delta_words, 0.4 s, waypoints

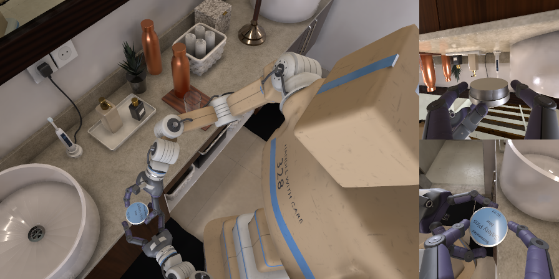R -198 919 272, -40 75 -53, -80 0 60, 68, tips 0 -43 146, 0 41 147. L -196 939 264, -62 14 77, -78 0 -63, 79, tips 0 48 146, 0 -48 147. Camera 1045, 3 86 51, 100 -3 0

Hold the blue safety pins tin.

R up 1 close 15t500513499i500482498 L right 0 close 10t500494500i500504500
